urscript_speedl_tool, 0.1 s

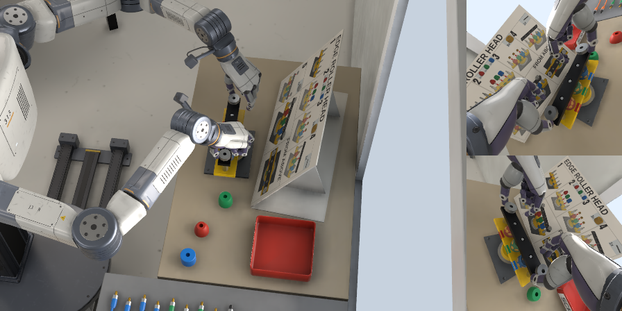R -22 1640 1062, 0 100 0, 89 0 45, 49, tips 20 12 125, 24 76 126, 6 76 125, -10 40 66, -21 39 60. L 5 1640 1218, 0 100 0, -75 0 67, 31, tips 10 -14 124, 15 -77 125, 6 -44 75, -10 -40 66, -22 -39 60. Base. Camera 1768, -1 84 54, 100 1 0

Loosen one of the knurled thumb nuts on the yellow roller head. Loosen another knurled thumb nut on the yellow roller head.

speedl(in_tool([0.000, -0.076, -0.007, 0.00, 0.00, 0.00]), a=5) # right
rq_move(129) # right
set_thumb([-0.008, 0.011, -0.003]) # right
set_index([0.000, 0.000, 0.000]) # right
set_middle([0.000, 0.000, 0.000]) # right
set_ring([0.000, 0.000, 0.000]) # right
set_little([0.000, 0.000, 0.000]) # right
speedl(in_tool([0.007, 0.076, -0.009, 0.00, 0.00, 0.00]), a=5) # left
rq_move(175) # left
set_thumb([0.025, -0.007, -0.003]) # left
set_index([0.000, 0.000, 0.000]) # left
set_middle([0.000, 0.000, 0.000]) # left
set_ring([0.000, 0.000, 0.000]) # left
set_little([0.000, 0.000, 0.000]) # left
set_base([0.000, -0.002, -0.01])
